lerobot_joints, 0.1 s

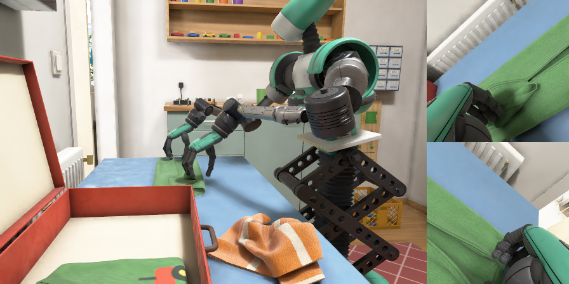R joints 43 39 -40 112 24 -79 45, 556 -159 27, 0 0 -100, 100 1 0, 34, tips 15 22 124, 21 71 125, 4 71 125, -13 71 122, -28 74 109. L joints 70 57 -75 126 31 -76 73, 493 144 39, 1 0 -100, -100 -1 -1, 35, tips 15 -22 125, 21 -72 126, 4 -71 125, -12 -71 121, -27 -74 109. Torso joints 160. Base. Camera 578 1138 304, -12 -98 -17, -99 13 1
{"right_j1.pos": 42.8, "right_j2.pos": 39.2, "right_j3.pos": -39.7, "right_j4.pos": 111.9, "right_j5.pos": 23.7, "right_j6.pos": -79.3, "right_j7.pos": 44.7, "right_grip.pos": 36, "right_thumb_x.pos": 15.1, "right_thumb_y.pos": 22.2, "right_thumb_z.pos": 124.3, "right_index_x.pos": 21.0, "right_index_y.pos": 71.3, "right_index_z.pos": 125.5, "right_middle_x.pos": 4.2, "right_middle_y.pos": 71.5, "right_middle_z.pos": 125.1, "right_ring_x.pos": -12.9, "right_ring_y.pos": 71.5, "right_ring_z.pos": 122.1, "right_little_x.pos": -27.8, "right_little_y.pos": 73.9, "right_little_z.pos": 109.0, "left_j1.pos": 69.5, "left_j2.pos": 56.6, "left_j3.pos": -75.5, "left_j4.pos": 125.9, "left_j5.pos": 31.5, "left_j6.pos": -75.9, "left_j7.pos": 72.7, "left_grip.pos": 36, "left_thumb_x.pos": 14.9, "left_thumb_y.pos": -21.8, "left_thumb_z.pos": 124.5, "left_index_x.pos": 21.1, "left_index_y.pos": -71.6, "left_index_z.pos": 125.5, "left_middle_x.pos": 4.1, "left_middle_y.pos": -71.2, "left_middle_z.pos": 125.3, "left_ring_x.pos": -12.2, "left_ring_y.pos": -71.5, "left_ring_z.pos": 121.3, "left_little_x.pos": -27.3, "left_little_y.pos": -73.9, "left_little_z.pos": 109.0, "t1.pos": 159.8, "forward.pos": 0.0, "left.pos": 0.0, "turn_left.pos": 0.0}

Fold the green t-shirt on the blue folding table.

{"right_j1.pos": 41.5, "right_j2.pos": 40.2, "right_j3.pos": -39.4, "right_j4.pos": 114.3, "right_j5.pos": 23.9, "right_j6.pos": -80.3, "right_j7.pos": 45.5, "right_grip.pos": 36, "right_thumb_x.pos": 15.1, "right_thumb_y.pos": 22.3, "right_thumb_z.pos": 124.3, "right_index_x.pos": 21.0, "right_index_y.pos": 71.1, "right_index_z.pos": 125.5, "right_middle_x.pos": 4.1, "right_middle_y.pos": 72.0, "right_middle_z.pos": 125.2, "right_ring_x.pos": -13.0, "right_ring_y.pos": 71.5, "right_ring_z.pos": 122.1, "right_little_x.pos": -28.0, "right_little_y.pos": 73.6, "right_little_z.pos": 109.2, "left_j1.pos": 68.7, "left_j2.pos": 57.9, "left_j3.pos": -75.6, "left_j4.pos": 128.5, "left_j5.pos": 30.6, "left_j6.pos": -76.7, "left_j7.pos": 73.8, "left_grip.pos": 36, "left_thumb_x.pos": 14.7, "left_thumb_y.pos": -21.5, "left_thumb_z.pos": 124.3, "left_index_x.pos": 21.2, "left_index_y.pos": -71.6, "left_index_z.pos": 125.2, "left_middle_x.pos": 4.2, "left_middle_y.pos": -71.9, "left_middle_z.pos": 125.0, "left_ring_x.pos": -12.2, "left_ring_y.pos": -71.5, "left_ring_z.pos": 121.3, "left_little_x.pos": -27.3, "left_little_y.pos": -74.1, "left_little_z.pos": 109.0, "t1.pos": 159.7, "forward.pos": 0.0, "left.pos": 0.0, "turn_left.pos": 0.0}
